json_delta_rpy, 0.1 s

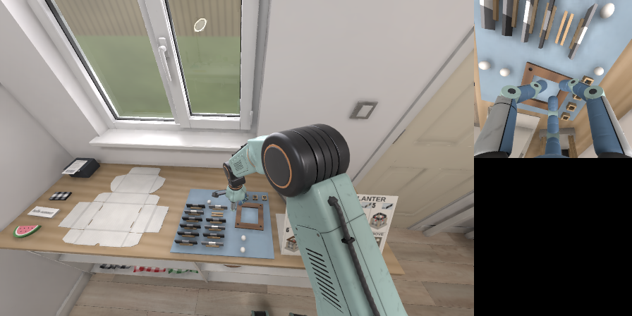R 452 245 109, 0 0 -100, 98 -18 0, 24, tips 0 -20 147, 17 10 147, -17 10 146. Base. Camera 54 215 790, 73 5 -69, 6 -100 0

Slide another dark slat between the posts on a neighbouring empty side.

{"arm": {"position": {"x": -9.4, "y": 20.3, "z": -7.9}, "rotation": {"roll": -0.5, "pitch": 0.2, "yaw": 3.1}, "grip": 0.16}}
